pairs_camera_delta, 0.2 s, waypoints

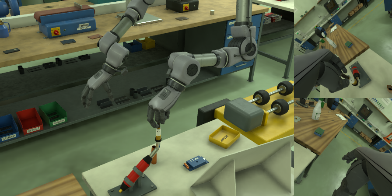R -204 18 1399, 0 87 49, -88 23 -41, 96, tips 15 -12 123, 26 105 124, 5 106 125, -16 106 122, -40 102 103. L 42 87 1179, 1 88 48, 84 -27 47, 15, tips 15 -32 124, 22 -62 125, 5 -62 125, -11 -40 66, -27 -38 59. Camera 1685, 0 -87 -49

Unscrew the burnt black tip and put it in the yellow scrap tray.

R: position x=+0 y=+0 z=+0 rotation rx=+0.0 ry=+0.0 rz=+0.0 | L: position x=-1 y=+0 z=-1 rotation rx=+0.6 ry=+24.2 rz=+13.7 grip=-1 thumb thumb_x=+0 thumb_y=+0 thumb_z=+0 index index_x=+0 index_y=+0 index_z=+0 middle middle_x=+0 middle_y=+0 middle_z=+0 ring ring_x=+0 ring_y=+0 ring_z=+0 little little_x=+0 little_y=+0 little_z=+0
